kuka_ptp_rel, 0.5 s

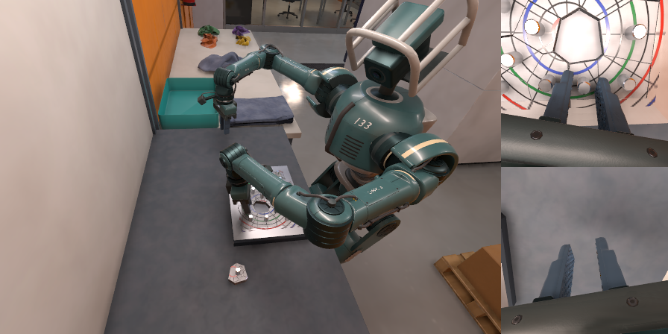R joints 104 61 -100 107 -83 90 -149, 442 -289 125, 1 1 -100, 25 -97 -1, 26. L joints 91 18 -98 86 -78 92 48, 433 54 53, -23 8 -97, 35 94 0, 26. Torso joints 374. Base. Camera 598 539 693, -23 -70 -68, -96 26 6

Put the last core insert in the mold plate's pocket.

L: PTP_REL {A1 2.40, A2 0.69, A3 1.60, A4 0.32, A5 2.03, A6 2.56, A7 -0.08}
L: GRIP(26.4)
